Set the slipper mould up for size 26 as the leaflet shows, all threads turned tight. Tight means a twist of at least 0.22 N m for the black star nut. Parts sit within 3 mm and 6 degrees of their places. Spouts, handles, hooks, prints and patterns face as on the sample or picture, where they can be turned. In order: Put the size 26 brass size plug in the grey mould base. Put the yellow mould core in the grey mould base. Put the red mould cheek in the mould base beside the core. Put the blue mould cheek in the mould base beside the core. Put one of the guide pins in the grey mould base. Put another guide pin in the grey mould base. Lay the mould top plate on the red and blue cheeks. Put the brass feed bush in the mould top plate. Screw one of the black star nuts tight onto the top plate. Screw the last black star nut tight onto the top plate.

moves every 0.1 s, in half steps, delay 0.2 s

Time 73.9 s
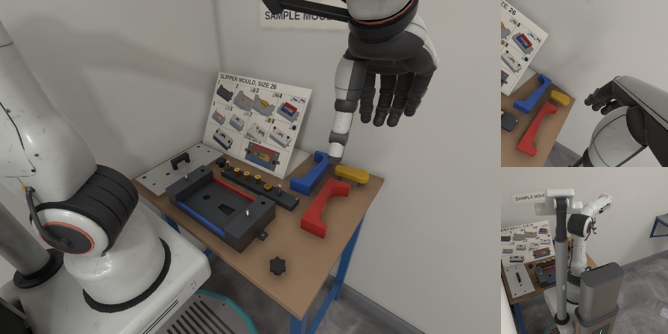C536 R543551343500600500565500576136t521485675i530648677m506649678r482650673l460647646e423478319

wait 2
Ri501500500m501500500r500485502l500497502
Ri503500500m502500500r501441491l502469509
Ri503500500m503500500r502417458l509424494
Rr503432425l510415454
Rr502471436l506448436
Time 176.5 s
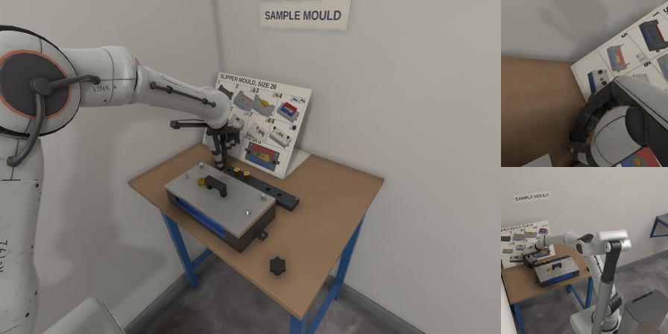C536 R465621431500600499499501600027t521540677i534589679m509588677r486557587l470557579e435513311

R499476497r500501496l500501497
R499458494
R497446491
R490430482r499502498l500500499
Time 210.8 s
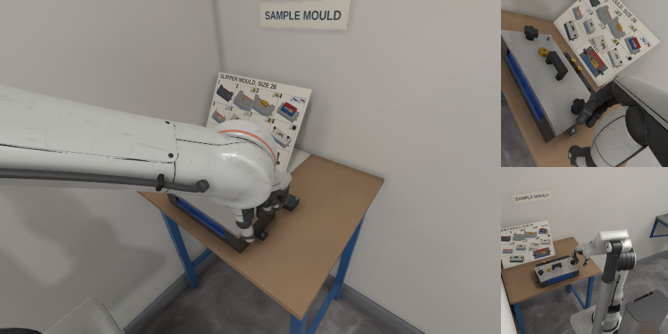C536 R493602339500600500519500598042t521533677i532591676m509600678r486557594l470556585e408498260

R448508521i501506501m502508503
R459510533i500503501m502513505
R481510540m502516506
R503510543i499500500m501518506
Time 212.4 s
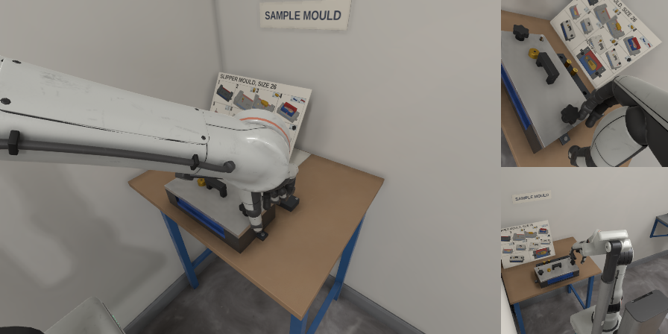C536 R499602344500600500518500598048t521533677i534603678m509600678r486557594l470556585e416497264

R451500492i501498500
R448502507i502503501
R448502509i502507502
R447504511i502509502
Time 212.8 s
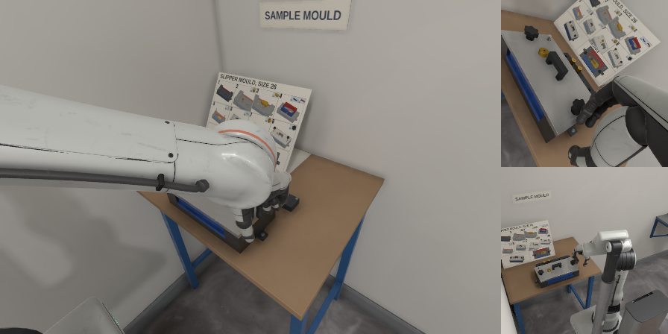C536 R493602339500600500518500598042t521533677i532592676m509600678r486557594l470556585e408498260

R450506522i501506501m502508503
R462508532i500502500m502512504
R481510540m502515505
R501510542m501516505
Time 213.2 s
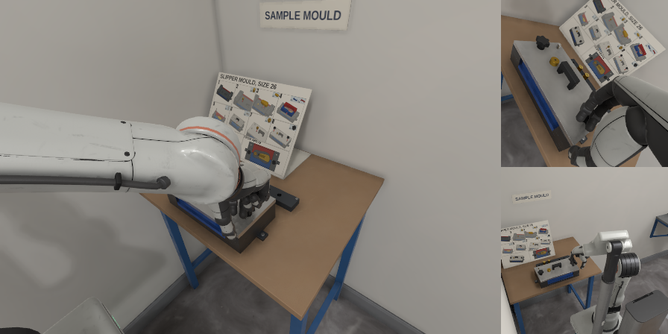C536 R485601341501600500519499598040t521533677i534599678m508590674r486557594l470556585e402499255

R524506537m500514504
R536500526m499507502
R542498509
R540498493m499497499
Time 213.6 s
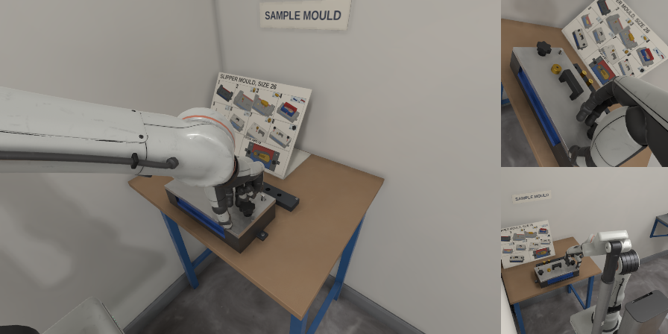C536 R483603350500600499518501598049t521533677i534600678m511606679r486557594l470556585e408498257

R524498492m499493498
Rm500493498
R501500498m500495499
Ri499497499m500495498
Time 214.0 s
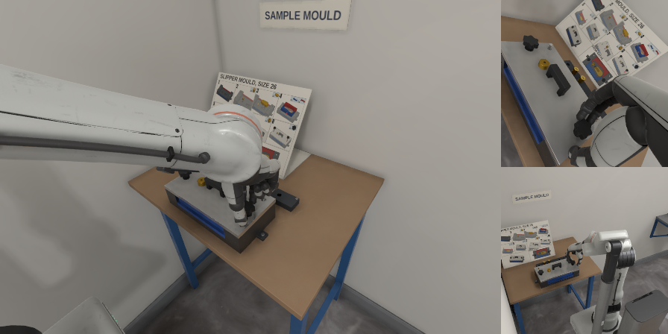C536 R491602350499600499517501598050t521533677i535602679m509605679r486557594l470556585e413497262

Ri499496499
Rm500495498
R501498496m500495499
R515498495i498496500
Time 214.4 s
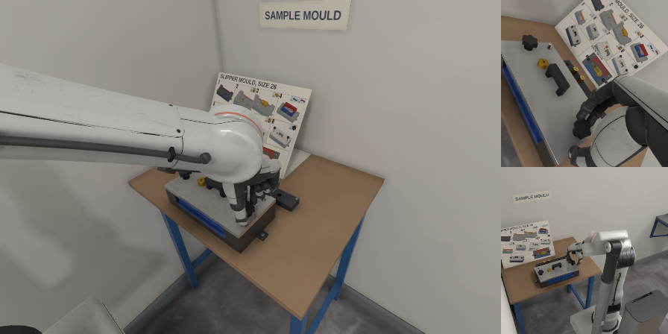C536 R491603350500600499518501598048t521533677i534602678m509602678r486557594l470556585e413497262

R533498493m500494499
R539500480i498494499m500497499
R532500469i499493498m500501500
R516500460i500492498m500503501
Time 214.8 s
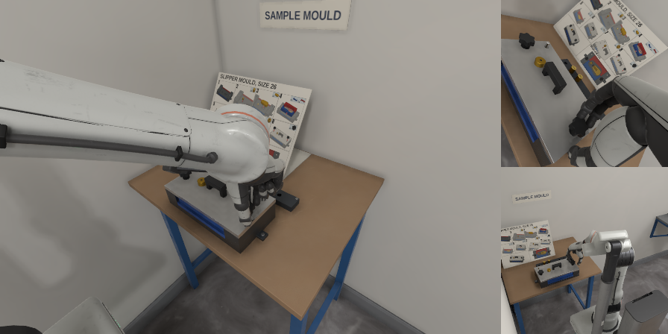C536 R494602350500600499517501598047t521533677i534603679m509598677r486557594l470556585e415497263

R499500458i500492499
R479500462
R464500471
R456500488i501499500
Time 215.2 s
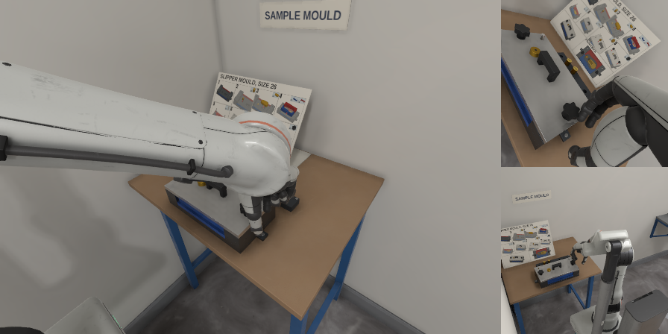C536 R499602343500600500518500598045t521533677i533598677m509600678r486557594l470556585e415497263

R450502503i502503500
R448502509i502506501
R448502509i502508501
R450504518i501506501m501508502
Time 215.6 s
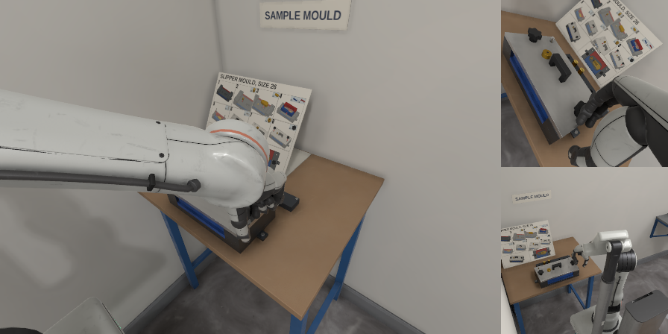C536 R491602339501600500518500598041t521533677i533591676m509598678r486557594l470556585e407498259

R459508530i500503501m502511503
R470508542m502514504
R479510553m502517506
R508506550m500512504
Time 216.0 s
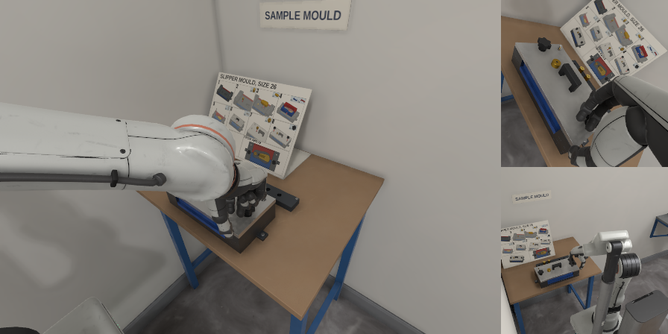C536 R482601343501600500519500598041t521533677i534600678m508590674r486557594l470556585e402499254

R532500538m499501500
R549500520m499495499
R556504506m499494498
R540504497m500496499
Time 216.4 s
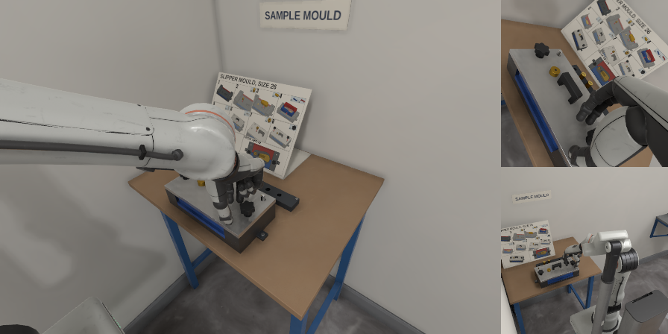C536 R482603352500600499518501598049t521533677i534601678m510607680r486557594l470556585e410498259

hold
hold
hold
hold
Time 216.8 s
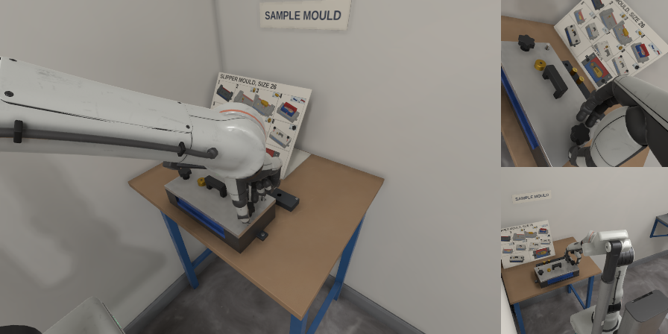C536 R492603353499600499518501598046t521533677i534601678m509601678r486557594l470556585e416497264

hold
Rt500504500i500494500m500495500
Rt500510500i500488500m500490500
R501500498t500512500i500486500m500488500
Rt500511500m500487500
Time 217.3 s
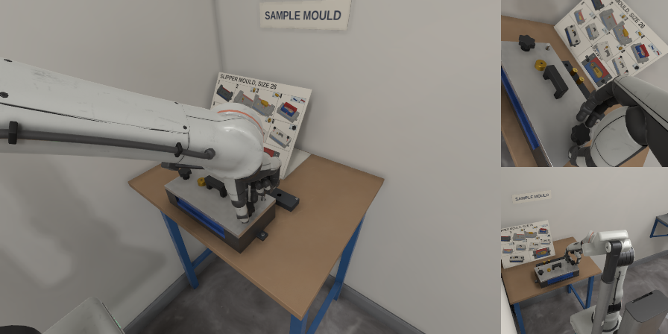C536 R491603353500600499518501598044t521534677i534599679m509599678r486557594l470556585e415497263

Rt500502499i499497499m500499499
Rt501514495i498492496m499495496r500500497l500500498
Rt502526491i497487495m499490494r500500496l500500496
Rt503530490i497484495m499487494r500500496l501500496
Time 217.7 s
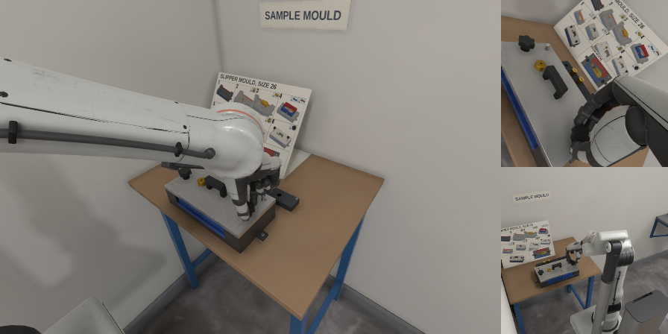C536 R491603353500600499518501598028t521540678i535590679m509590680r486557594l470556585e415497263

R501496498501508498500r500500496l501501496
R501498498501528498500i497483495m499486495r500500496l501501496
R501498498500542500500r500501496
R501498498498544499500t504529491i497484495r500501496l500501497
